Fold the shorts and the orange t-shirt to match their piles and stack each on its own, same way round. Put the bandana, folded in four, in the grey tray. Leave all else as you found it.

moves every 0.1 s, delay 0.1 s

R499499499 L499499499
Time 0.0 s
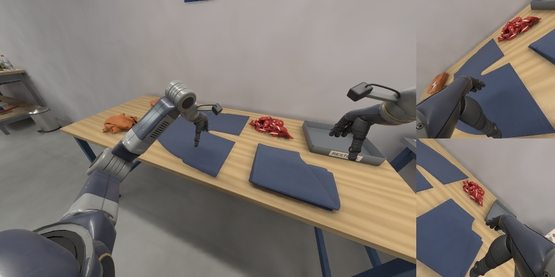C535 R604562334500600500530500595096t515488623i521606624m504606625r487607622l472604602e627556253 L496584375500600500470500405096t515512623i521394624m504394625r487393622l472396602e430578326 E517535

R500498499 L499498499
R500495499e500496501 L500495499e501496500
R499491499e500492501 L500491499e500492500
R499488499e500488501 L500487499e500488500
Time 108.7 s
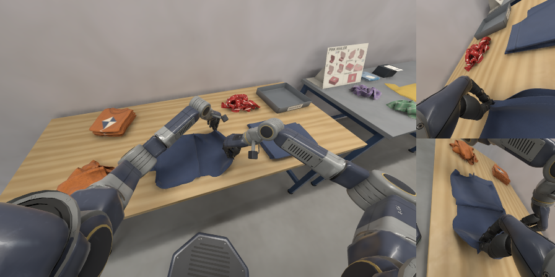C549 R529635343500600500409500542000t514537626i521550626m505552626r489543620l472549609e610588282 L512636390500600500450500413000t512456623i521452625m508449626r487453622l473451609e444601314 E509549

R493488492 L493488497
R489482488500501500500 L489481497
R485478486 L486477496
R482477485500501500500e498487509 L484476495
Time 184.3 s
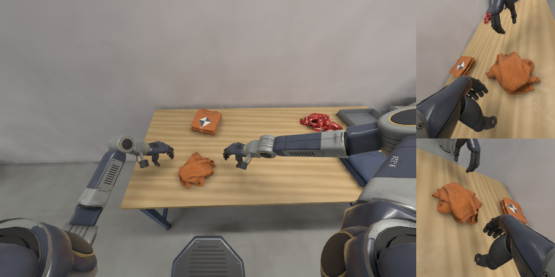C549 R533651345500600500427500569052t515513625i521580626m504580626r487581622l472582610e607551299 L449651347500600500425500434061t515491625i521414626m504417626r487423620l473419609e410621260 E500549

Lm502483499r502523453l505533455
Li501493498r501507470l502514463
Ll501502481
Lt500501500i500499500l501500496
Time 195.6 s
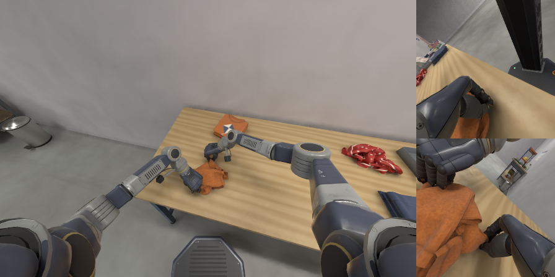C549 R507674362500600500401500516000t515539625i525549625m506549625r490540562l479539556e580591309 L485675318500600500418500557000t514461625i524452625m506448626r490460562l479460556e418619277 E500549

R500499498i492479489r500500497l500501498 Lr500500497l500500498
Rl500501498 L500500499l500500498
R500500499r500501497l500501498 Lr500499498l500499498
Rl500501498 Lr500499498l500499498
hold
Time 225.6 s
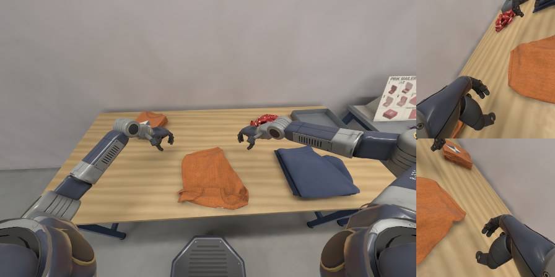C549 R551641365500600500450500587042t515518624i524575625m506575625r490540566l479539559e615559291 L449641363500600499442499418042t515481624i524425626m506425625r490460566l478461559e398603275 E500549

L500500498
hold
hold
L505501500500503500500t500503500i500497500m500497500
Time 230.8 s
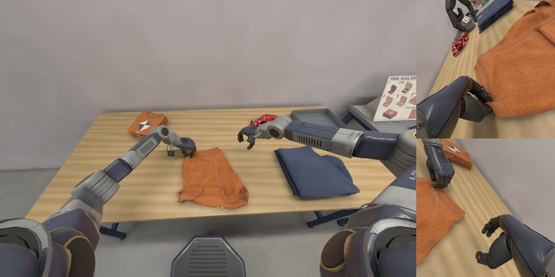C549 R551641366500600500450500587042t515518624i524575625m506575625r490540566l479539559e615559291 L477667366500600500405500469000t515464625i524449625m506449625r490460566l478461559e417607292 E500549

Lt500492499
Lt500491499
Lt501479492i497507497m499508495r500500499l501500499
Lt503464483i494514494m498515490r500500497l501500497
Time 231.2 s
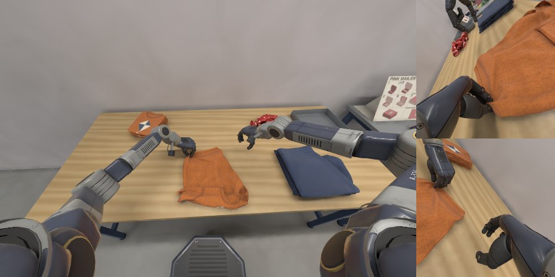C549 R551640366500600500450500587042t515518624i524575625m506575625r490540566l479539559e615559291 L477667366500600500405500469000t515464626i525451625m506451626r490460566l478461559e418606293 E500549

Lt506454473i492520490m497521486
Lr500500497l501500497
Li491517491r500500497
Li492519490l500500498
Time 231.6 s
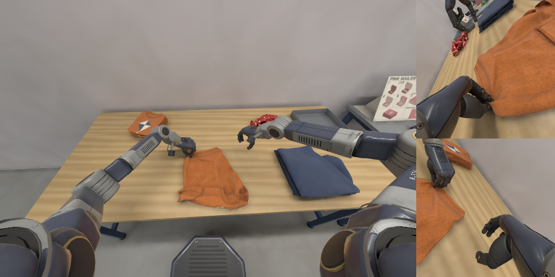C549 R551640366500600500450500587042t515518624i524575625m506575625r490540566l479539559e615559291 L477667366500600500405500469000t515461625i525452625m506452625r490460562l479461556e418606293 E500549

Lr500500497l500500498
L500501499l500500498
L499495499r500499497l500499498
L499487498l500499498
L499476499500499500500r500499498
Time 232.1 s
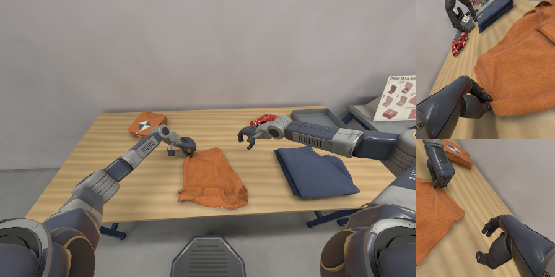C549 R551641366500600500450500587042t515518624i524575625m506575625r490540566l479539559e615559291 L477667366500600500405500469000t515460625i524451625m506452625r490460559l479460553e418606293 E500549

L499469499r500499499l500499499
L499466498500498500500r500499499
L498466496500497500500r500499499l500499499e489488502
L496467496500496500500r500499499e488487502
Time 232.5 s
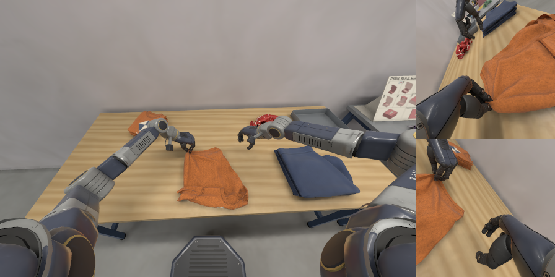C549 R551640366500600500450500587042t515518624i524575625m506575625r490540566l479539559e615559291 L477655366500600500405500468000t515460625i524451625m506452625r490459557l478459551e414603293 E500549

L496467496500497500500i493521489r499499499
L496467495500497500500r499499499
L495467495500497500500
L495467496499496500500r500499500
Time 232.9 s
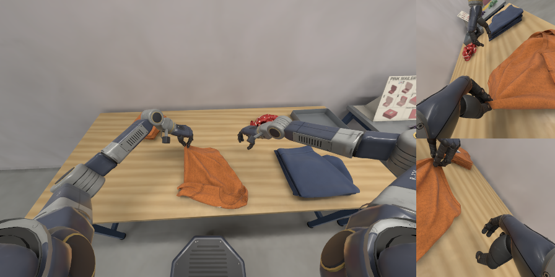C549 R551640366500600500450500587042t515518624i524575625m506575625r490540566l479539559e615559291 L475640364500600500407500463000t515460625i524451625m506453625r490458556l478458551e409598293 E500549

L496466497499496499500
L497466498500497499500e493485504
L497467498501498498500e493485504
L497467499501498497500e494487503
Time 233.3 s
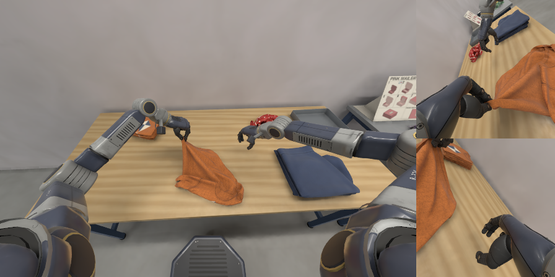C549 R551640366500600500450500587042t515518624i524575625m506575625r490540566l479539559e615559291 L474626363500600500409500458000t515460625i524451625m506453625r490457556l478458551e406593294 E500549

L496466499502498497500
L497466499502498497500
L497467499501498497500
L497466498501498497500
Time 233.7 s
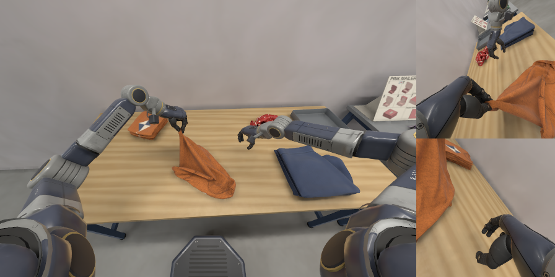C549 R551640366500600500450500587042t515518624i524575625m506575625r490540566l479539559e615559291 L473611364505600503411505455000t515460625i524451625m506453625r490457556l478458551e403588294 E500549

L497466499502498497500e496486503
L497467499502498497500e496485503
L498468498501498497500e498485504
L499473498501498497500
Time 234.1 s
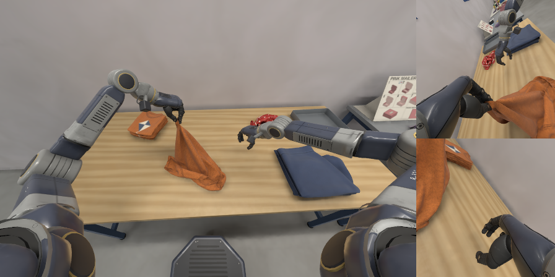C549 R551640366500600500450500587042t515518624i524575625m506575625r490540566l479539559e615559291 L471597364509599505413510452000t515460625i524451625m506453625r490457556l478458551e401582295 E500549

L499481499501498498500
L499490499
hold
hold
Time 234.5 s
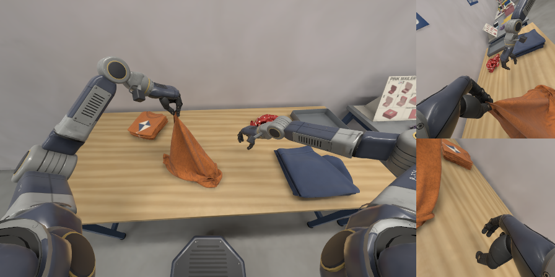C549 R551641366500600500450500587042t515518624i524575625m506575625r490540566l479539559e615559291 L471588363512599506414513450000t515460625i524451625m506453625r490457556l478458551e401579296 E500549

hold
hold
hold
hold
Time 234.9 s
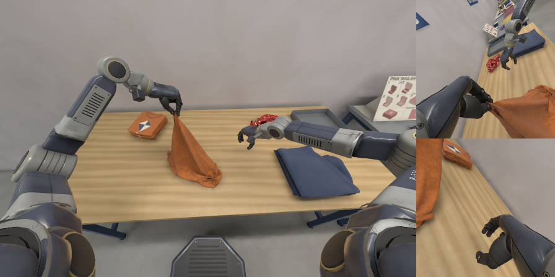C549 R551641366500600500450500587042t515518624i524575625m506575625r490540566l479539559e615559291 L471588363512599506414513450000t515459625i524451625m506453625r490457556l478458551e401579296 E500549

hold
hold
hold
hold
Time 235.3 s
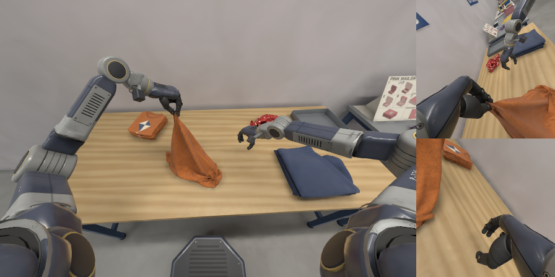C549 R551641366500600500450500587042t515518624i524575625m506575625r490540566l479539559e615559291 L471589363512599506414513450000t515459625i524451625m506453625r490457556l478458551e401579296 E500549

hold
hold
hold
hold
Lt506457475
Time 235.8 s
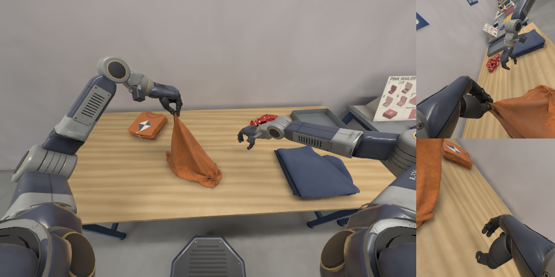C549 R551641366500600500450500587042t515518624i524575625m506575625r490540566l479539559e615559291 L471589363512599506414513450000t515459625i524451625m506453625r490457556l478458551e401579296 E500549

hold
hold
hold
hold
hold
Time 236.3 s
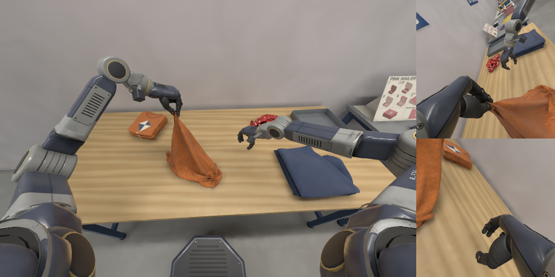C549 R551641366500600500450500587042t515518624i524575625m506575625r490540566l479539559e615559291 L471589363512599506414513450000t515459625i524451625m506453625r490457556l478458551e401579296 E500549

hold
hold
R495500500500499500500 L497502494
R488500501500497500500e493501509 L495506488
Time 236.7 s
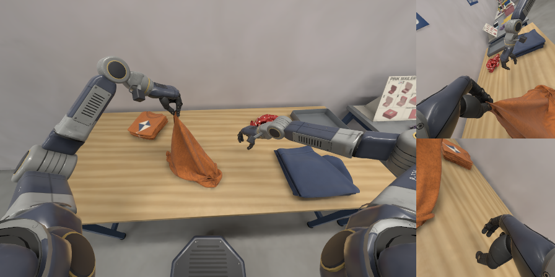C549 R551641366500600500450500587042t515518624i524575625m506575625r490540566l479539559e615559291 L471589363512599506414513450000t515459625i524451625m506453625r490457556l478458551e401579296 E500549

R481499502500495500500e490502512 L491510481499500501500
R477499503500494500500e488503514 L489513476499501502500
R476499503500494500500e488503514 L488514475499501502500
R477499503501494500500 L488515476499500502500
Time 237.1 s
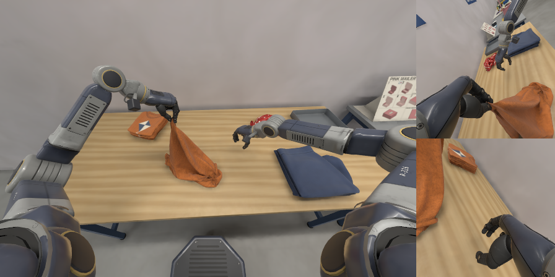C549 R544641367500600500445500583042t515518624i524575625m506575625r490540566l479539559e611560295 L468593356510599506414512451000t515459625i524451625m506453625r490457556l478458551e397583290 E500549

R479499502501494500500 L488516476499500502500
R480500501500495500500 L489516477499500502500
R482500501500495500500 L489516478499499502500e492511479
R482499501500495500500 L488517478e493512477
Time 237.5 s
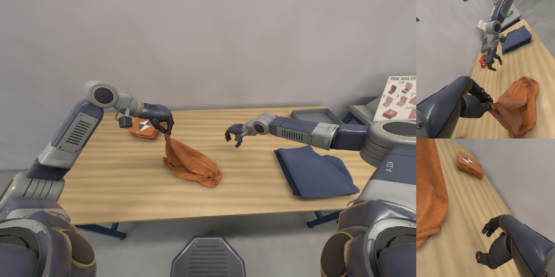C549 R535641368500600500438500578042t515518624i524575625m506575625r490540566l479539559e607561300 L463600346507600505414509450000t515459625i524451625m506453625r490457556l478458551e393590281 E500549

R483499501500495500500 L488517478499499501500e495514476
R483499501500495500500 L488517478499498501500e496514476
R484499501500495500500 L488518478499498501500
R484500501500495500500 L488519478499499501500
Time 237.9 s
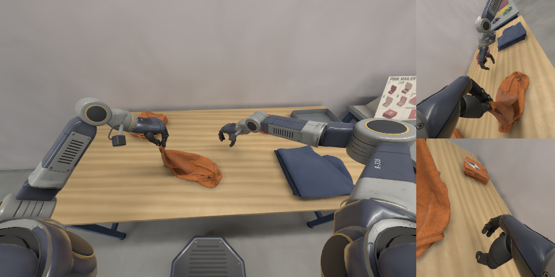C549 R527641369500600500432500573042t515518624i524575625m506575625r490540566l479539559e602563304 L457607337506600504415507448000t515459625i524451625m506453626r490457556l478458551e391596270 E500549

R485500500501496500500 L488518479499499502500
R486499500501496501500 L488519480499499502500
R487499501500495501500e489503507 L488519480499499501500
R487499500500495500500e489503507 L488519480499498501500
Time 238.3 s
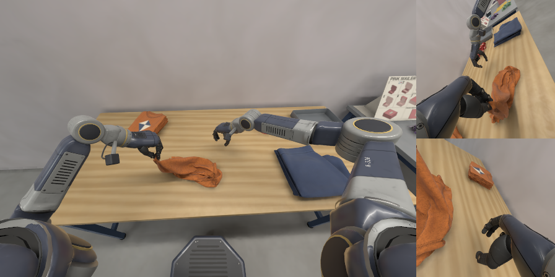C549 R520640370500600500427500568042t515518624i524575625m506575625r490540566l479539559e598565307 L452616328504600503416505446000t515459625i524451625m506453626r490457556l478458551e391603258 E500549

R488499500500495500500e490505506 L487520480
R489500500500495500500 L487521481499499502500
R490499500500495500500 L488521481498499502500
R491500499500496500500 L488520482
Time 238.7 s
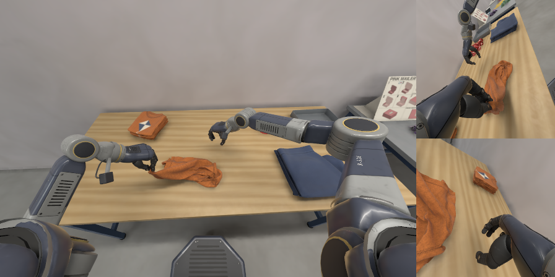C549 R515641371500600500422500562042t515518624i524575625m506575625r490540566l479539559e594566309 L446625320502600502417503444000t515459625i524451625m506453626r490457556l478458551e395609244 E500549

R494499499501497500500 L490517486499499501500e507505478
R496499499501497500500 L493512490
L497506494
R500500499
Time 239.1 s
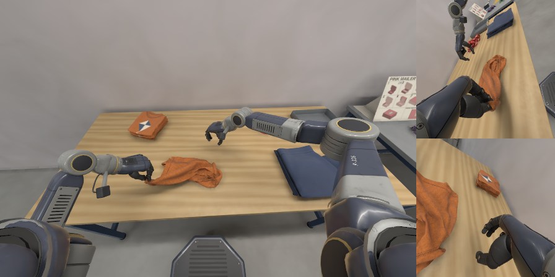C549 R512641371500600500418500558042t515518624i524575625m506575625r490540566l479539559e592568310 L442633314501600500418501443000t515459625i524450626m506453626r490457556l478458551e398612234 E500549

hold
hold
hold
hold
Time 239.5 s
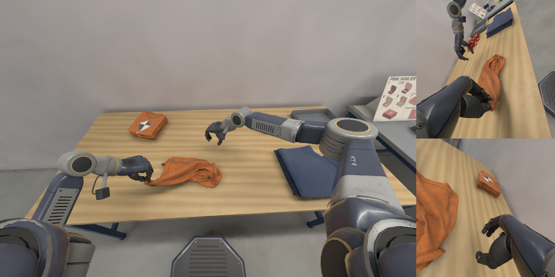C549 R511641371500600500418500558042t515518624i524575625m506575625r490540566l479539559e592568310 L441633314501600500418501443000t515459625i524450626m506453626r490457556l478458551e399612234 E500549

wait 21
R493500498500498500500t500501500i500499500m500499500
R485500496500497500500t500504500i500498500m500498500
R476500494500495500500t501515497i499493499m500493498r500500498l500501498
R470501493500493500500t500505500i500497500m500497500r500500501l501500500e478504510
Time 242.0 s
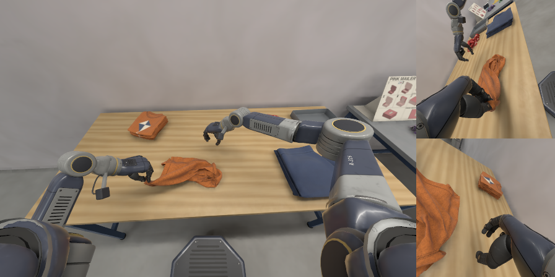C549 R508641370500600500417500556040t515520624i524574625m506574625r490540566l479539559e590569311 L441633314501600500418501443000t515458625i524450626m506453626r490457556l478458551e398612234 E500549

R468503492500493500500t500497501i500501501m500501501r500500501e477505509
R469504492500493500500i501503501l500500501e478506507
R469505491500493501500e475507508
R469506491500492501500
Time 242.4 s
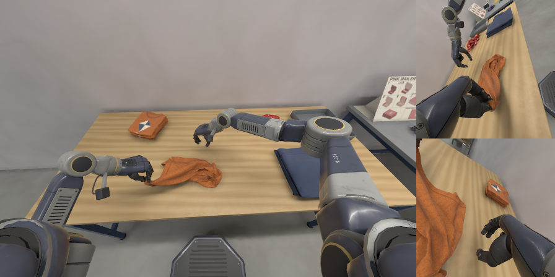C549 R495642368501600500412501547035t515522624i524573626m506572625r490540566l479539559e581571315 L441633314501600500418501443000t515459625i524450626m506453626r490457556l478458551e399612234 E500549

R470506491501492500500
R470506491501493500500
R471507491500493500500
R471508491500493500500e473508502
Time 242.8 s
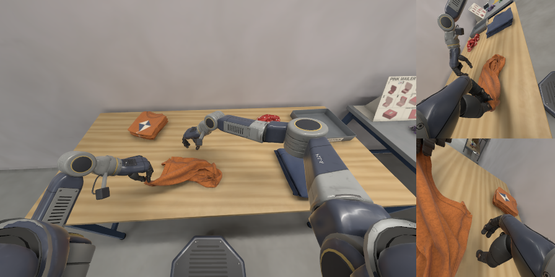C549 R481645364500600500407500536037t515521625i524573626m506573625r490540566l478539559e570574317 L441633314501600500418501443000t515458625i524450626m506453626r490457556l478458551e399612234 E500549

R472510490500493500500e474508500
R472512490500493501500e473510499
R473513490500494501500
R474514490501494500500
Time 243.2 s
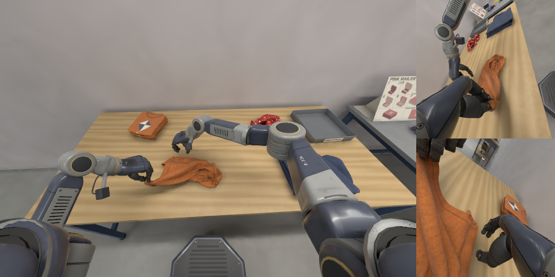C549 R468650360500600500403500526037t515521625i524573626m506573625r490540566l478539559e558578317 L441633314501600500418501443000t515459625i524450626m506453626r490457556l478458551e399612234 E500549

R479512491501495500500
R486508493500496500500
R494504496
R499501498
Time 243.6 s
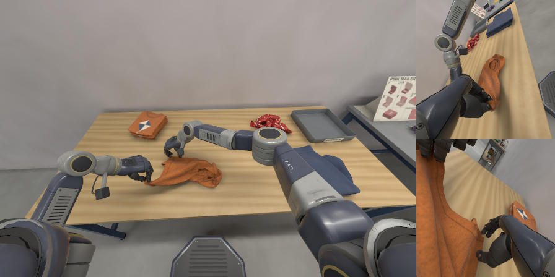C549 R459655357501600500402501518037t515521625i524573626m506573625r490540566l478539559e548582316 L441633314501600500418501443000t515459625i524450626m506453626r490457556l478458551e399612234 E500549

R501499499
hold
hold
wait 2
R502498499
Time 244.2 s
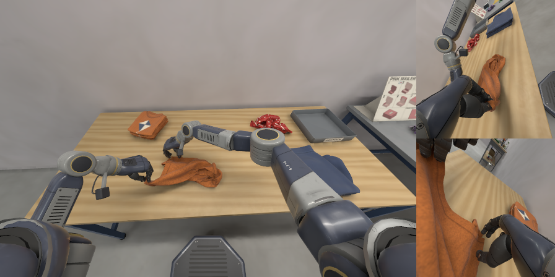C549 R458656357501600500402501518037t515521625i524573626m506573625r490540566l478539559e548583316 L441633314501600500418501443000t515459625i524450626m506453626r490457556l478458551e399612234 E500549

hold
hold
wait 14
R500502498
R500506498
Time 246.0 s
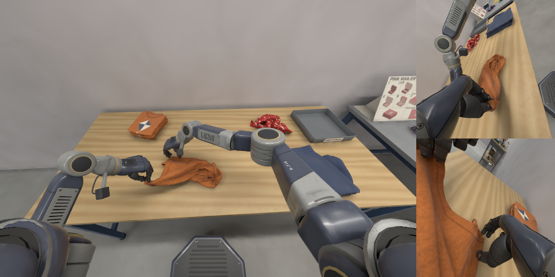C549 R458655357501600500402501518037t515521625i524573626m506573625r490540566l478539559e548583316 L441633314501600500418501443000t515458625i524450626m506453626r490457556l478458551e399612234 E500549

R499510498
R499512498
R499513497
R499512497
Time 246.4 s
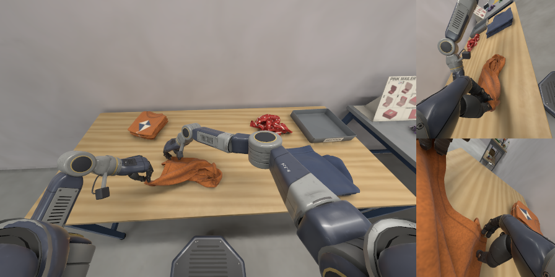C549 R458659356501600500402501518037t515521625i524573626m506573625r490540566l478539559e546585315 L441633314501600500418501443000t515458625i524450626m506453626r490457556l478458551e399612234 E500549

R499510498
R500507498
hold
R501500499
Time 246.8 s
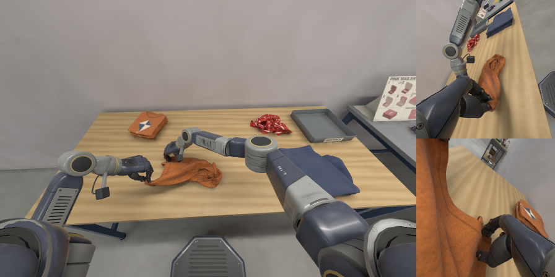C549 R457664356501600500402501518037t515521625i524573626m506573625r490540566l478539559e544588313 L441633314501600500418501443000t515459625i524450626m506453626r490457556l478458551e399612234 E500549

hold
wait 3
R501500499
R501501499
hold
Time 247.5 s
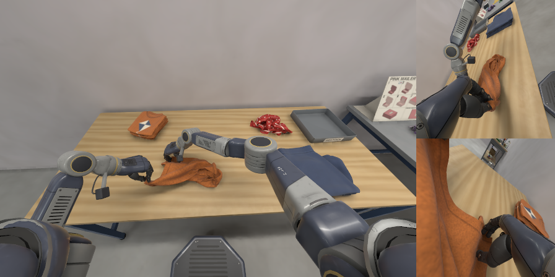C549 R457665356501600500402501518037t515521625i524573626m506573625r490540566l478539559e544588313 L441633314501600500418501443000t515459625i524450626m506453626r490457556l478458551e399612234 E500549

R501500499
R501500499
hold
R501500498
R501501499
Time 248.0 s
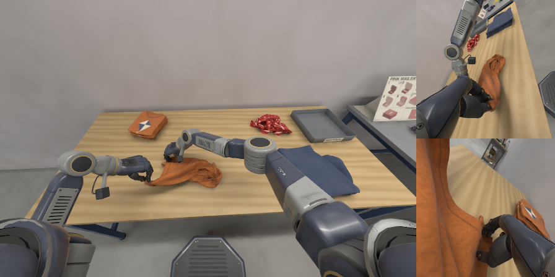C549 R457665356501600500402501518037t515521625i524573626m506573625r490540566l478539559e543589313 L441633314501600500418501443000t515459625i524450626m506453626r490457556l478458551e399612234 E500549

R501500499
hold
hold
hold
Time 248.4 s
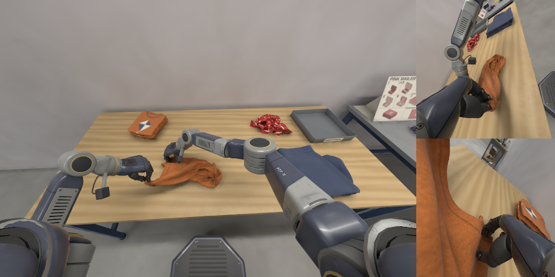C549 R457666356501600500402501518037t515521625i524573626m506573625r490540566l478539559e543589313 L441633314501600500418501443000t515459625i524450626m506453626r490457556l478458551e399612234 E500549

hold
R501500499
hold
R501501498
hold
R501500499
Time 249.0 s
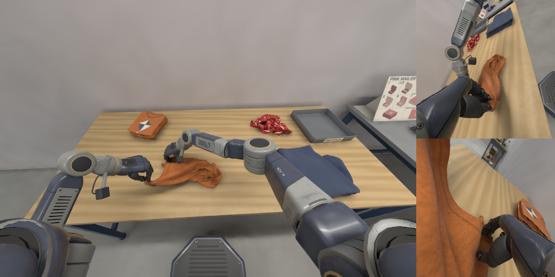C549 R457666356500600500402501518037t515521625i524573626m506573625r490540566l478539559e543589312 L441633314501600500418501443000t515459625i524450626m506453626r490457556l478458551e399612234 E500549

R501500499
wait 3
R502500499t500506500i500495500m500496500
Ri500494500m500495500
R503501499t500506500i500494500m500495500
R504501498t500505500i500493500m500495500
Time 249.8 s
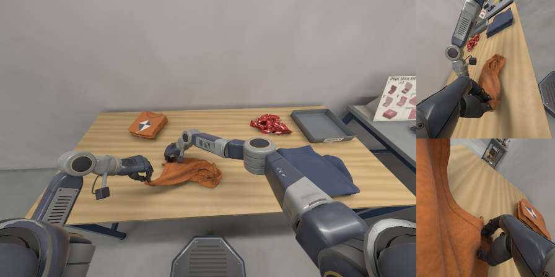C549 R457666356500600500402500518029t515525625i524569626m506570625r490540566l478539559e543589312 L441633314501600500418501443000t515459625i524450626m506453626r490457556l478458551e399612234 E500549

R504500498t500505500i500493500m500495500
R504501498t500505500i500493500m500495500
R503501498t500505500i499493500m500495500
R503501498t500505499i499493499m500495500
